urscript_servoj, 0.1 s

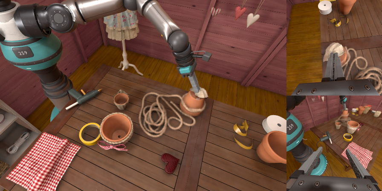R joints 43 60 -25 125 -59 79 -38, 291 -79 213, -12 81 -57, 99 11 -4, 80. L joints 29 104 -47 80 -96 48 42, 326 680 116, 34 42 -84, 78 -62 1, 2. Torso joints 110. Camera 682 357 617, -59 14 -80, 22 98 1
servoj([0.7470, 1.0460, -0.4381, 2.1736, -1.0239, 1.3788, -0.6695]) # right
rq_move(0) # right
servoj([0.5043, 1.8188, -0.8168, 1.4001, -1.6710, 0.8456, 0.7274]) # left
rq_move(250) # left
set_torso([0.110])

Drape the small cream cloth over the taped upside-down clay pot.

servoj([0.7472, 1.0467, -0.4374, 2.1736, -1.0228, 1.3790, -0.6698]) # right
servoj([0.5059, 1.8164, -0.7907, 1.4014, -1.6677, 0.8828, 0.7174]) # left
rq_move(246) # left
